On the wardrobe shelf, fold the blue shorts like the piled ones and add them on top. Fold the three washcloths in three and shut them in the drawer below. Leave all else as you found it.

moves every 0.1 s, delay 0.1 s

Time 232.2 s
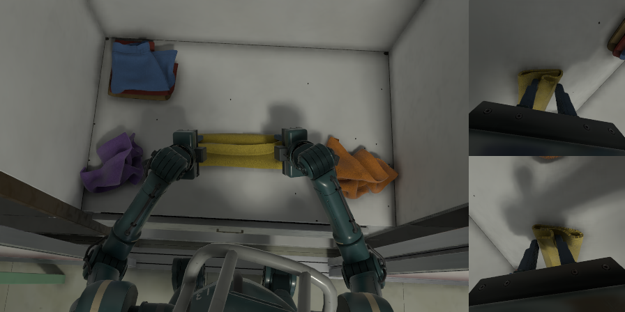C574 R535780334472586542505545411034e583772253 L486781333524586545496455589035e435773256

R500500496490501499500 L500500495490499501500
R500500496490500499509 L501499495490500500509
R500500495490500499500 L500500496489500500500
R500499495490500499500e498493512 L500500496490499500500
L500500497494499500500
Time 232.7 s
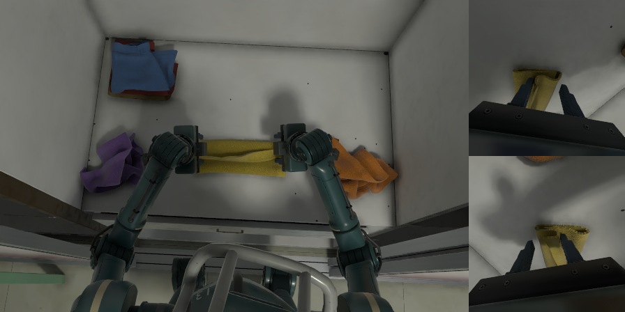C574 R535780331474593525505528404052e580769260 L486781331523593528496473596052e439771262

R500499499498500500500
R500500500
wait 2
R500500500
L500499500
R500497500 L500497500
R500494500 L500493500
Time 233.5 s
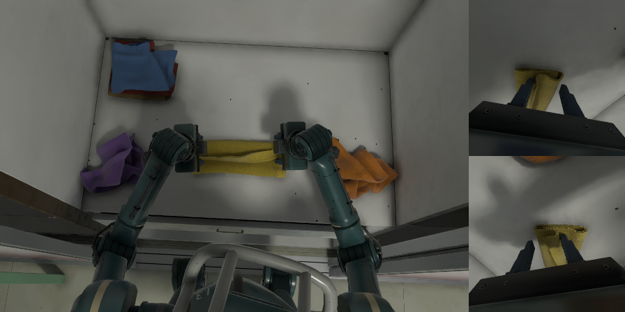C574 R535780331475594522506524403052e580768262 L486780330523594525495476597052e440771264

R500491500 L500492500e496495507
R500492500500501500509e505495506 L500492500500500500508e493494508
R500494498e509495504 L500495498500501501500e492495505
R500497495500501500513e510498500 L500497494500502500514e492497501
R500499492501502500500e509500497 L501499493500502500500e490498500
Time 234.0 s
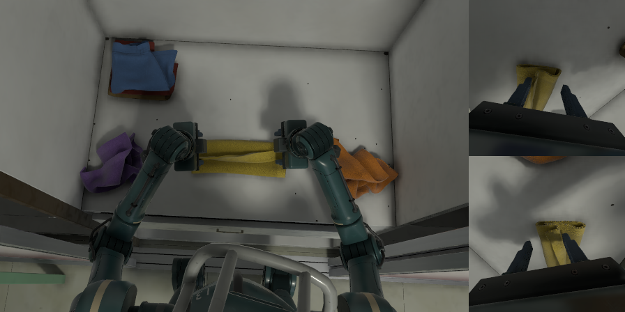C574 R536777331475594522505524403061e582767264 L486777330522594525495476597060e438769266

R500499492501502500508e509500497 L500499493500502500509e490498500
R500499493500502500500e508499498 L500499493501502500500e490498499
R500499493500502500509e508498498 L500499493501502500509e490498499
R500498493501502500500e509498498 L500499493500502500500e490497500
R500499492501502500509e509499497 L501498493500502500508e491497500
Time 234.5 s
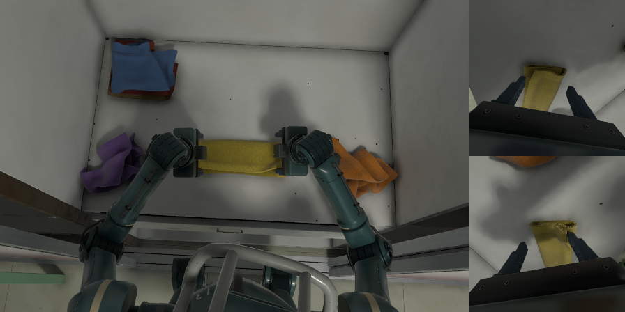C574 R535776327476594524501525403085e586766263 L487776326523594525499475597086e433768266

R500499493500502500500e508498498 L501499493500502500500e490497500
R500499493500502500500e507498499 L501499494500502500500e491497500
L500499496e494498500
hold
hold
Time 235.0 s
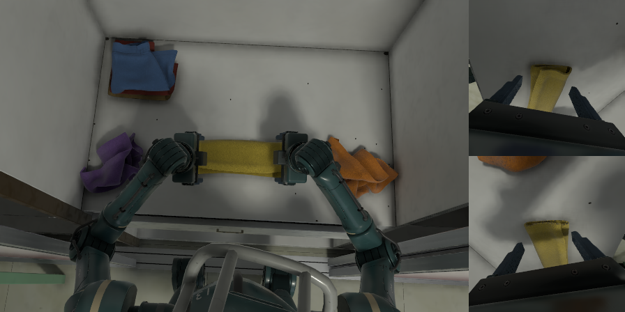C574 R535776323476594526498526403094e590765262 L487776323524594524502474597094e428766266

hold
Le504504497
Le514509494
L501500500e521512491
Le522512490
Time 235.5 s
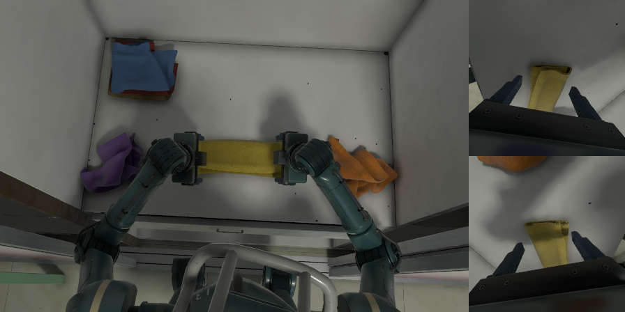C574 R535776323476594525498526403094e590766262 L487776323524594524502474597094e431768265

hold
hold
hold
hold
Re490506497
R500500499e482510494
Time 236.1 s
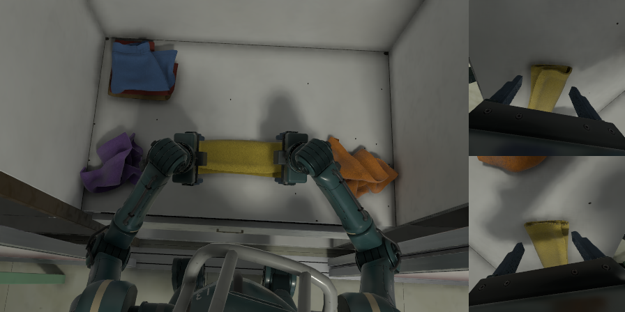C574 R535776323476594526498526403094e590765262 L487776323524594524502474597094e437770263

Re483509494
hold
hold
hold
R500499500 L500499500
R500494500e500494501 L500494500e502496498
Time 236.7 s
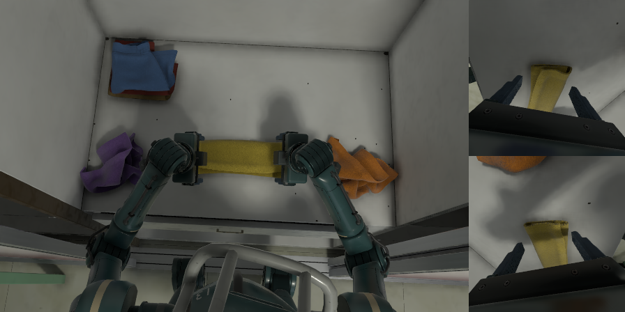C574 R535775323476594526498526403094e585769260 L487776323524594524502475597094e437770263

R500487500e500486500 L500486500e501487498
R500479500e499479501 L500479500e500480499
R500474500e499477502 L500474500e500477502
R500473500e499477503 L500473500e501478502
R500476500e499478502 L500476500e501479500
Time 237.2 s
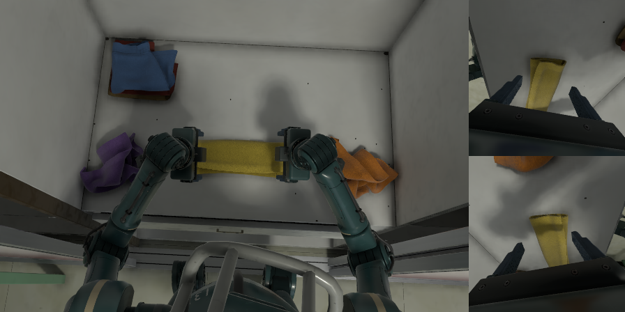C574 R536766323476594526498526403094e584761260 L487766323524594524502474597094e437763263

R500478500e499478501 L500479500e500479499
R500480500e500479500 L500480500e499479499
R500482500e500480499 L500482500e498480498
R500488500e501483497 L500488500e498483495
hold
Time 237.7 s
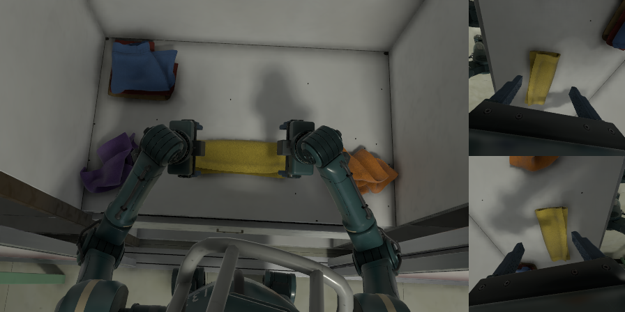C574 R535755323476594526498526403094e584750260 L487755323524594524502474597094e437752264

hold
hold
hold
hold
B498500500
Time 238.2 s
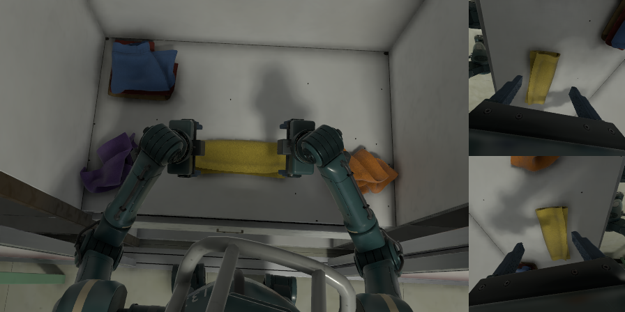C574 R536754323476594526498526403094e585747260 L487755323524594524502475597094e437749263

B489500500
B476500500
B461500501
B449500501
B442500501
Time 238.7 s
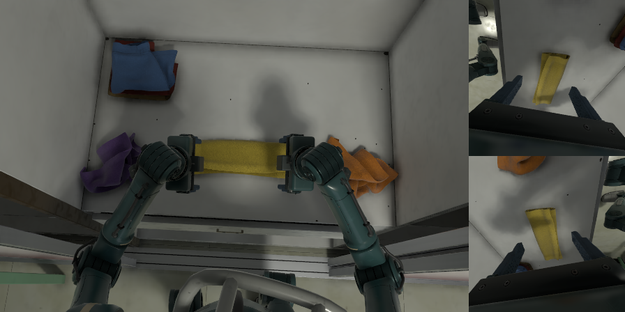C574 R535754312476594525498526403094e584747251 L486755311524594524502475597094e437749254

B438500500
B439500500
B443500500
B451500500
R500501501 L500500501500500500500 B462500500
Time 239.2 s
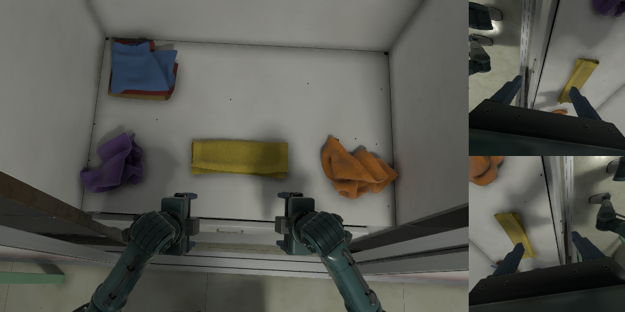C574 R533754280476594526498526403094e583747220 L485754279524594524502474597094e435749222

B476500501
B490500501
hold
hold
hold
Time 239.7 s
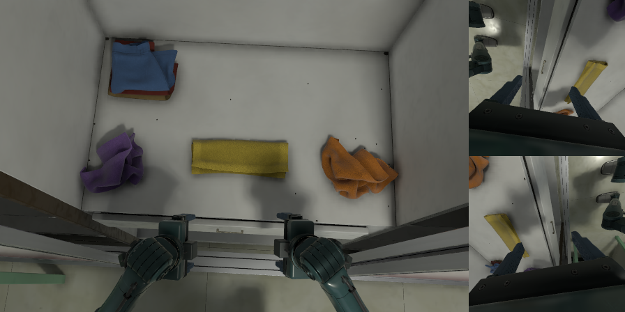C574 R533754272476594526499526403094e582747208 L484754271524594525502474597094e435749211

hold
hold
hold
R506499502502495497496e513494503 L502503498502506503500e490496503
R511498504504489494493e525487507 L503506496504511506503e482493505
R515497505505487493500e530483507 L504508496505514507500e484493504
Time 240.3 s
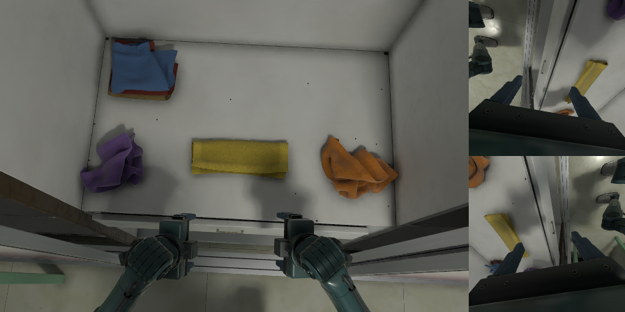C574 R534754272477594526502527404090e584747209 L485755271523594525505473596094e433749211

R514498505505487493497e528483506 L505508496506514507500
R513498505505487493500e523486504 L505509497506514507500
R513498504505487493497 L505510497505514507500
R512498504505487493500 L505510498505514508500
R512498505505487493497 L506511498506514508503
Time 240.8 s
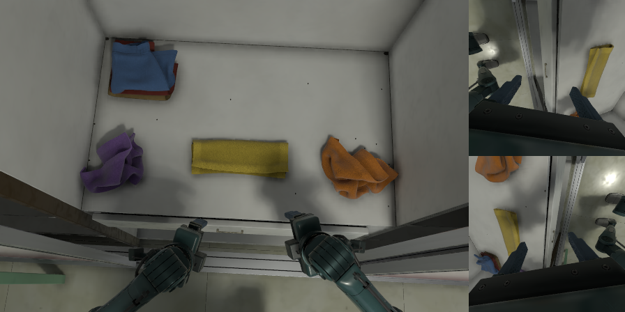C574 R541753274483594530528534410081e597739211 L487760269517594529533467588097e428747212

R512499505505487493500 L507512498505514507500
R512500504505487493496 L506512499505514507500
R511499504505487493500 L506512499505514507500
R510499504505487493500 L506513499505514507500
R510500504504486494500 L507514500504514508500
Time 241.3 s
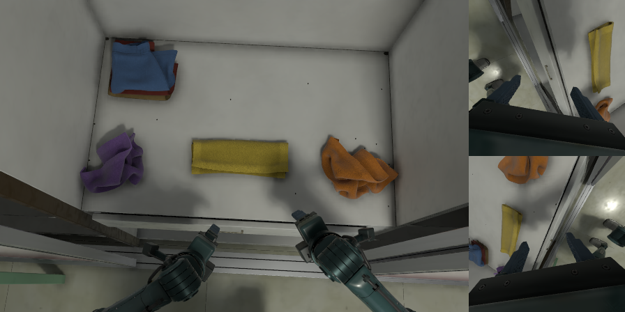C574 R547753277488593536553536423074e604735211 L491766268512593535559465573100e426746213

R510500504503485494495 L508515501503514508500
R511500505503485493500 L510517501503514508500
R511500505503485493500 L510519501502515508500
R510500505503485494500 L510519502502515509500
R511500505503486494495 L510520503502515508500e504496509
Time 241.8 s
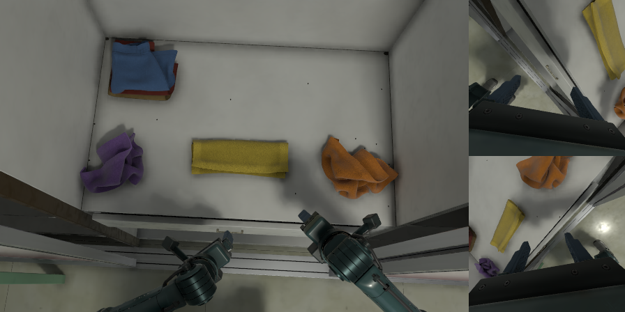C574 R552753279489591539575533443069e609731210 L495774268508592538580472552100e427745215

R510500504503485494500 L510521503502515508500
R509500504502485493500 L509521504502515508500
R508499504502485493500 L510521504502515508500
R506500503503485493495 L509521504502515508500
R504500502503485494500 L507520504503514509500
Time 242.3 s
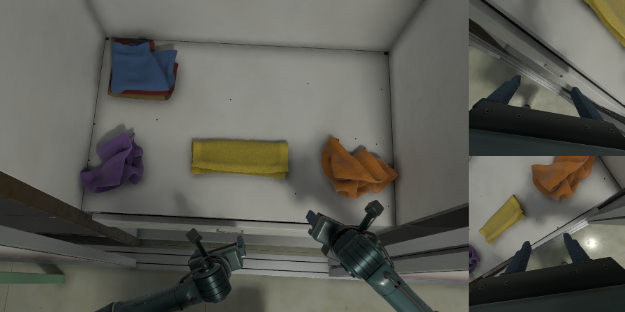C574 R557753281489591541591525468064e614727209 L501786270504592540595484527100e430743219

R503500501503486494500 L506519504503514508500
R501500501502490496500 L506518503501511506500
R500500500501493497500 L504517504500507503500
R500500500500495498500 L504516505500504502500
R500500500500496498500 L504517504500504502500
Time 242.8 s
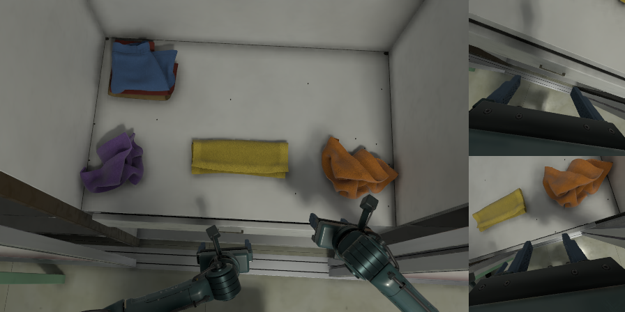C574 R558753282489590542598517489059e617725208 L504796273502591542600496506100e434743220

R500500500501496498500 L504516504500504502500
R500500500501496498500 L502516505500504501500
R500500500500496498500 L502515505500504501500
R500500500500496498500 L502514505500504502500e505498503
L501509503e503497504
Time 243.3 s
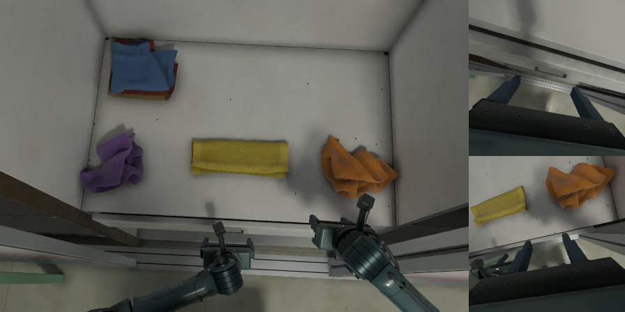C574 R558753282489590542599514497059e617724208 L505804275502591542600499499100e437744220

Le500499502
hold
hold
L501504504500501500494
L502509507500501500488
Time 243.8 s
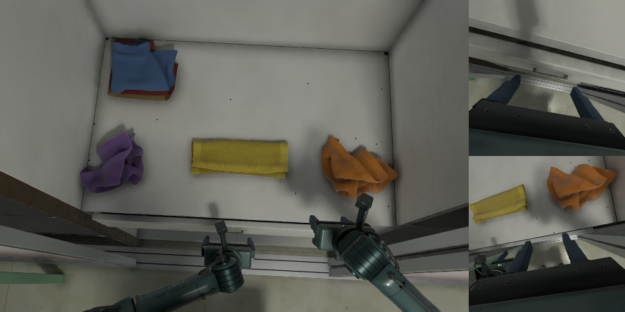C574 R558753282489590542599513499059e617724208 L506807276501591542600500497100e438743222

L502511508
L502510508
L501507507
L501503505500500500496
L500501504
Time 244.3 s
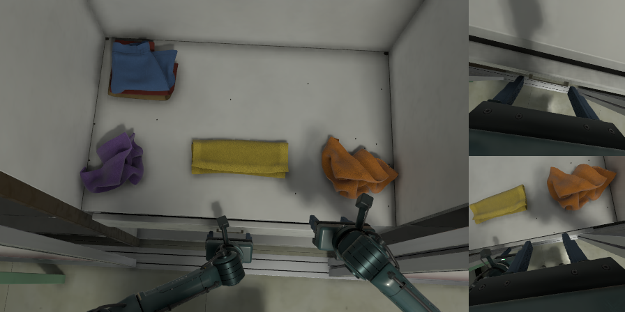C574 R558753282489590542599513499059e617724208 L507811280502591542600500496088e441743222

L500501503
L500501502
hold
hold
L500500501500500500460
L500500501500500500460
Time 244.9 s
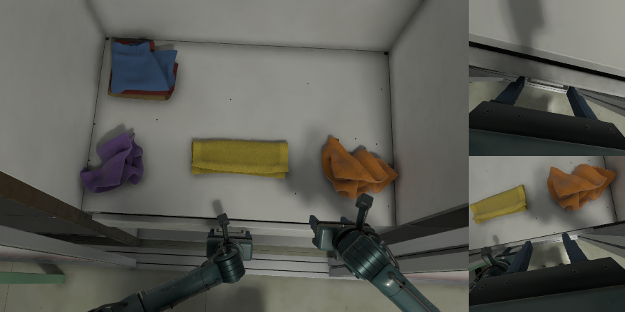C574 R558753282489590542599513499059e617724208 L507812281502591542600500496084e442743222

L500500501501500500460
L500500501501500500460
L500500501500500500490
L500500501500500500490
L500500501500500500490
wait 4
L500500498
L500500496
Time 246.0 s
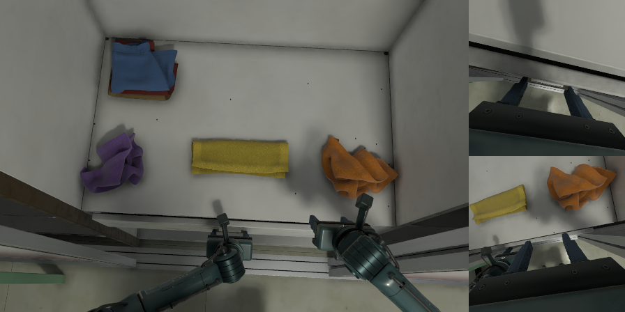C574 R558753282489590542599513499059e617724208 L507812281502591542600500496072e442743222

L500500493
R500499500 L500500489
L500500485
L500499484
L500499483
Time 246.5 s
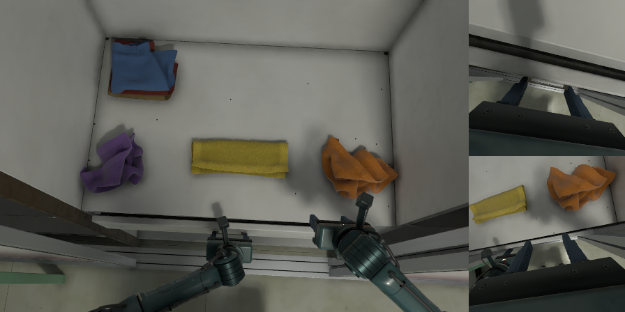C574 R559753282489590542599513499059e617724209 L507812279502590543600500496072e441744221

L500499480
L499499477
L499499474
L499499472e492503491
L500499470e492503491
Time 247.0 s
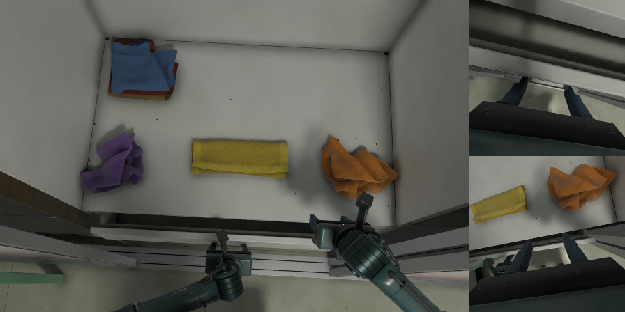C574 R559753282489590542599513499059e617724209 L506812271502590543600500496072e438746218

L500499469e492505489
L500499467e492506488
L500499466e492506487
L500499465e493506487
L500499465e493506487
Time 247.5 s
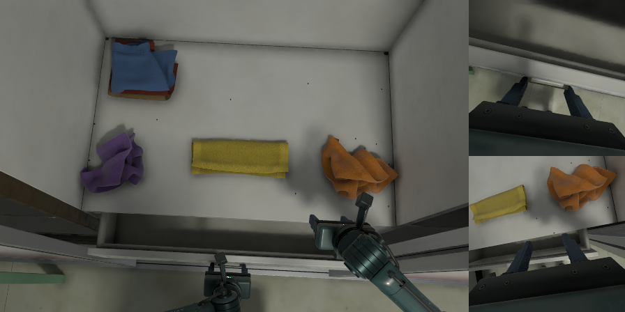C574 R558753282489590542599513499059e617724208 L506812258502590543600500496072e434748212

L500499465e494505487
L500499466499500500500e495505487
L500498467
L500498469
L501498472
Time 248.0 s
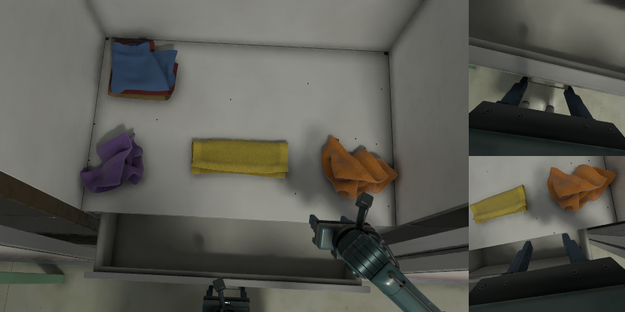C574 R558753282489590542599513499059e617724208 L505812243502590543600500496072e431751206

L501498475
L501498477
L501498479
L501498482
L501498484
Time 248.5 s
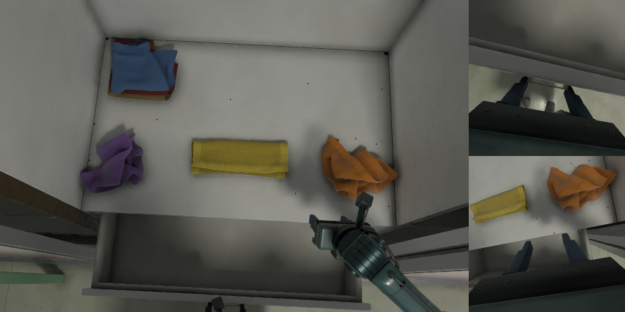C574 R558753282489590542599513499059e617724208 L504812234502590543600500496072e430752202

L502498486
L502498488
hold
hold
hold
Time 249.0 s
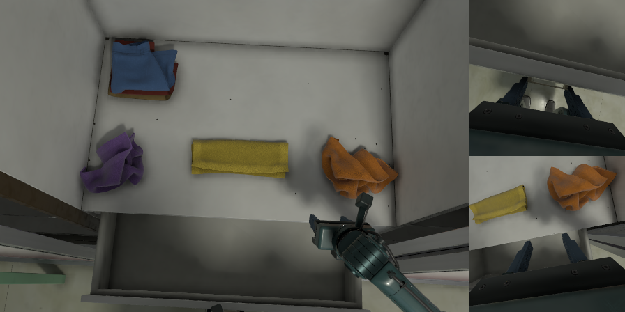C574 R558753282489590542599513499059e617724208 L504812231501590543600500496072e429753200

L501499495
L501499496
L500499498
L500500499
hold
hold
L500500499499500500516
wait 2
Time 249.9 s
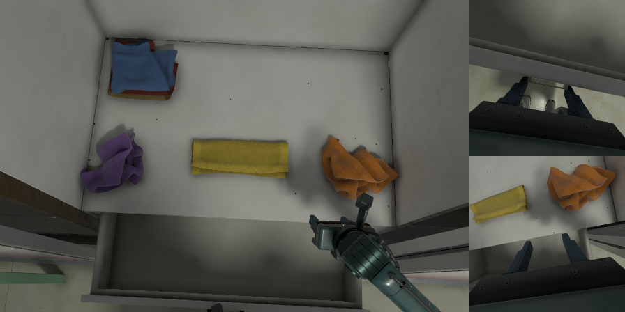C574 R558753282489590542599513499059e617724208 L504812231501591542600500496072e429753200

hold
hold
hold
L500497499e499499503
L500493495e498499502
L499489492e497499499
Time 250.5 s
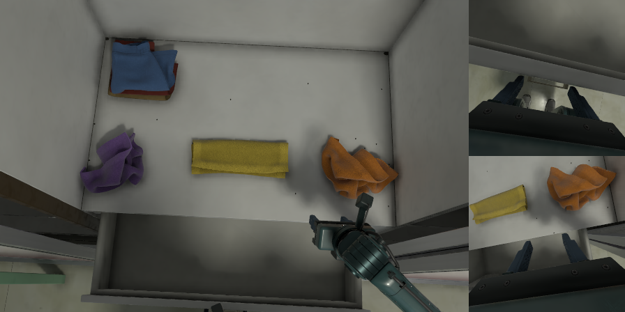C574 R558753282489590542599513499059e617724208 L504812230501591542600500496088e429753200

L499485490e497500498
L500481492500500500495e498500500
L500477496e499499502
L499474500500500500496e499498504
L498472501e499497505
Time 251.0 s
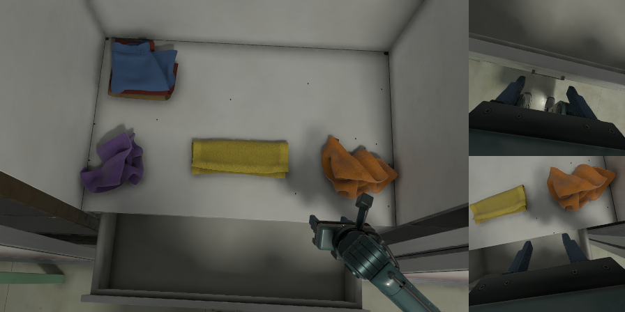C574 R558753282489590542599513499059e617724208 L504803226502591542600500496083e428752201

L497471500500499500495e499497505
L496471501e500498506
L496472501500500500496e500498506
L496475501
L495479502501500500497
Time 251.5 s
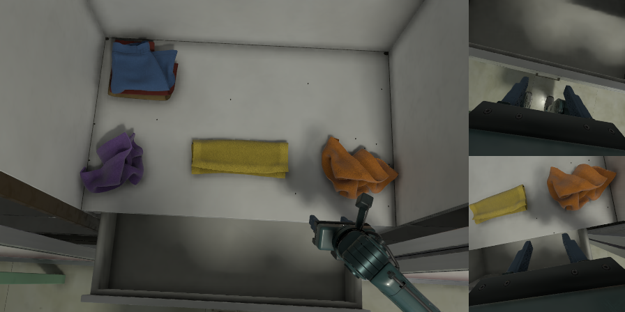C574 R558753282489590542599513499059e617724208 L502788227502591542600500496070e427751203

R500501500501500500500 L494483505501500499500
R499501501 L494485510501500498500
R498502501501500501500 L493486516501499498500
R497503502501501501497 L491486521501499498495
R496504503 L490487525501500498500
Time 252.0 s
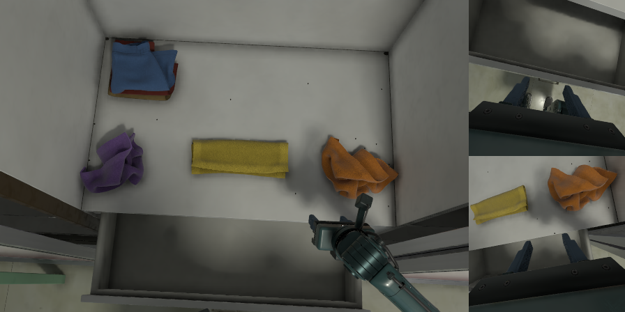C574 R558753282488589543599513499059e617724208 L499778231504590543600497496067e425749206

R494504504501500500500 L490488529501500497500e485487512
R494504504 L489489532501500497500
R494505504501501501500 L489491533501500498495
R493506505501501501500 L490493533501500498500
R492507505 L491494533501500498500
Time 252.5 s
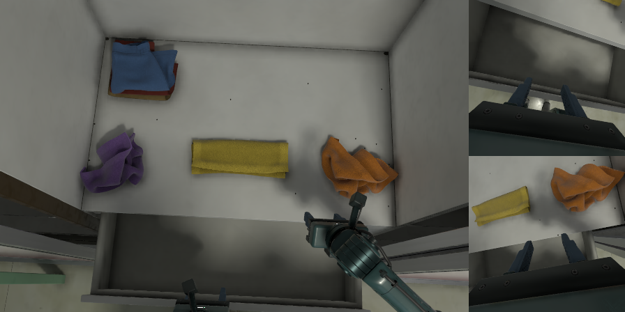C574 R555755284488589545599514498056e615726209 L494772246508589545600493496057e418743211

R491508506501500500500 L491496533501500497500
R491508506502500500497 L492498531501500497497
R491508506 L493500529501500498500
R490509507501501501500 L494500529501500499500e496492509
R489509508501501501500 L495500530501499499500e497492509
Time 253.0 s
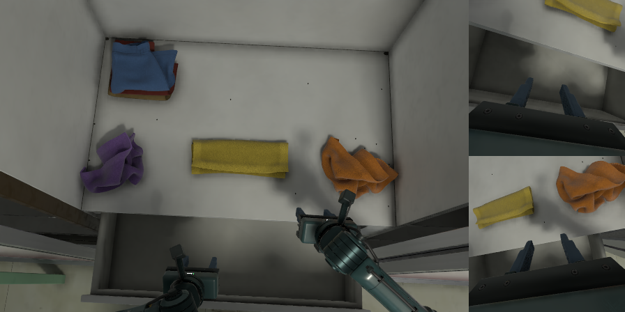C574 R551759287488588547599515498053e611728211 L489770262512588546599489496054e413738214

R488510508 L495500530501499498500
R488510508501500500500 L495501530501500498500
R487510508501501501500 L495501531501500499497
R487510508501501501500 L496501532501500499497
R487511509501500501497 L496501532501500498500
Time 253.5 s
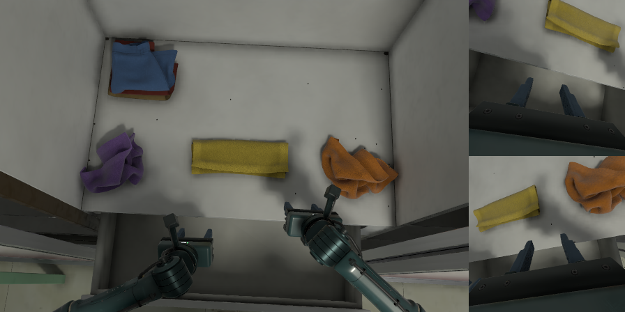C574 R544764291487587548599516497053e605731214 L487770279514587548599486497054e413735218

R487512509501500500497 L496501532501500498500
R487511509502500500500 L496502533501500498500
R486512509 L497502534
R489509508 L498502526501500499500
R494504504
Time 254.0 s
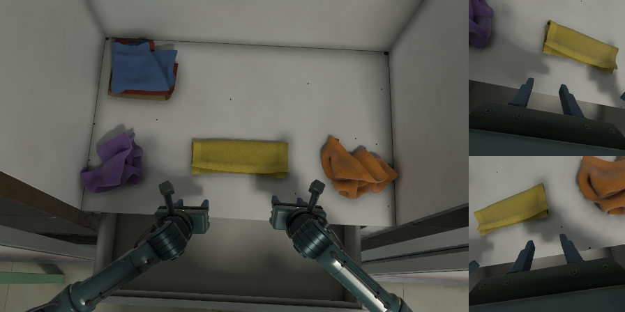C574 R537770296487586550599517497050e598734216 L485771296517586549598483496051e417733223

L500500502
hold
hold
R500500500500501500500
R500500500
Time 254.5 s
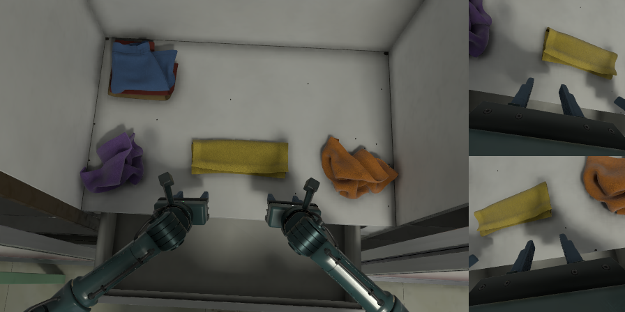C574 R536771297487585550599517497050e596735217 L485771299517585549598483496051e418732224

Le505508495
L501500500e513518489
Le520524485
L501500500e523524483
Le525523483
